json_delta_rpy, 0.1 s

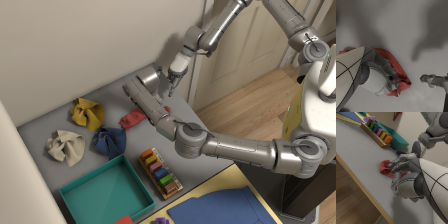R 614 -116 46, 7 20 -98, 33 92 21, 0, tips 27 86 101, 32 119 131, 5 44 71, -10 41 63. L 643 18 28, -67 -1 -74, -74 -2 67, 0, tips 18 -44 133, 25 -59 135, 7 -58 135, -11 -54 131. Base. Camera 452 919 1504, 9 -52 -85, -96 -26 6

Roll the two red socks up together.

{"right": {"position": {"x": -0.2, "y": 5.1, "z": -0.9}}}
